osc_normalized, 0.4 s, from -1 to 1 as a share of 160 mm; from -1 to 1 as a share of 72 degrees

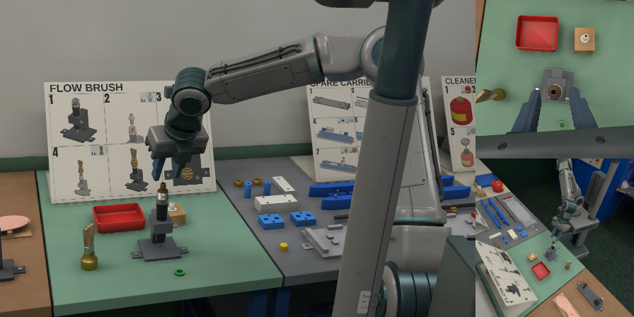R 474 380 196, 40 18 -90, 39 -92 -1, 34. Base. Camera -717 408 730, 91 -13 -38, -11 -99 8

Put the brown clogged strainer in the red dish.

[0.038, 0.019, -0.016, 0.000, 0.000, 0.000, 0.38, 0.000, 0.000, 0.000]
